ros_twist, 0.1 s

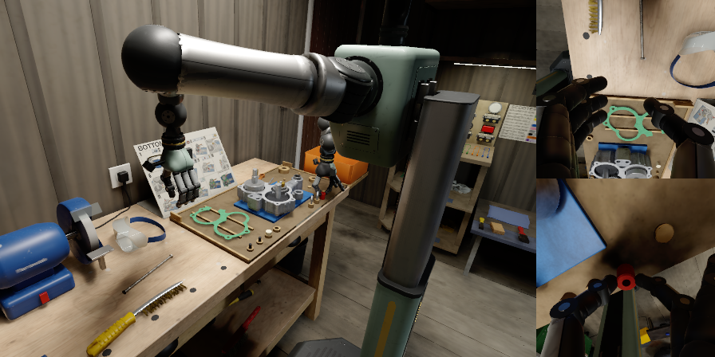R 317 -289 47, -1 0 -100, -42 -91 1, 18, tips 0 -18 145, 23 94 137, 0 18 146, -23 95 136. L 451 370 232, -1 0 -100, 100 -1 -1, 42, tips 0 31 144, 23 -30 146, 0 -29 146, -23 -29 146. Base. Camera -198 833 632, 54 -74 -40, -80 -60 4

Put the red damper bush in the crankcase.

right_twist: {linear: {x: -0.002, y: 0.002, z: 0.071}, angular: {x: 0.00, y: 0.00, z: 0.00}}
right_gripper: {position: 0.003}
right_thumb: {thumb_x: 0.000, thumb_y: 0.000, thumb_z: 0.000}
right_index: {index_x: 0.000, index_y: 0.000, index_z: 0.000}
right_middle: {middle_x: 0.000, middle_y: 0.000, middle_z: 0.000}
right_ring: {ring_x: 0.000, ring_y: -0.017, ring_z: 0.013}
left_twist: {linear: {x: 0.000, y: 0.000, z: 0.000}, angular: {x: 0.00, y: 0.00, z: 0.00}}
left_gripper: {position: 0.042}
left_thumb: {thumb_x: 0.000, thumb_y: 0.000, thumb_z: 0.000}
left_index: {index_x: 0.000, index_y: 0.000, index_z: 0.000}
left_middle: {middle_x: 0.000, middle_y: 0.000, middle_z: 0.000}
left_ring: {ring_x: 0.000, ring_y: 0.000, ring_z: 0.000}
cmd_vel: {linear: {x: 0.000, y: 0.000}, angular: {z: 0.00}}
